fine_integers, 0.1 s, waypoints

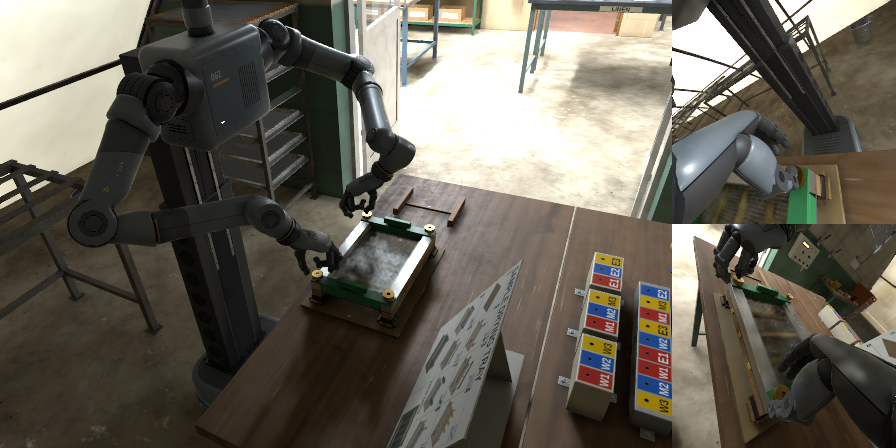R 393 -132 108, 1 2 -100, 76 65 2, 43, tips 16 16 123, 26 76 125, 6 75 125, -13 41 67. L 380 138 109, -3 -1 -100, 87 50 -3, 31, tips 20 -28 119, 26 -76 127, 6 -74 124, -13 -40 67. Base. Camera 917 -933 893, -41 71 -57, 88 46 -6
39321,-13180,10772,-13099,-28551,-374,4272,1638,1584,12327,2612,7551,12541,560,7461,12460,-1314,4065,6681,37984,13833,10911,-15663,-27030,316,3087,1972,-2785,11895,2614,-7625,12696,560,-7418,12446,-1309,-4012,6675,0,0,0

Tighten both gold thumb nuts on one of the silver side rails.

39725,-13498,10364,-13114,-28481,-243,3571,1638,2183,12327,2612,7151,12441,560,7161,12460,-1322,4065,6693,39098,14660,9906,-13893,-28064,-42,4960,1672,-1185,12295,2597,-7261,12565,560,-7118,12446,-1329,-4011,6689,-8,0,-2
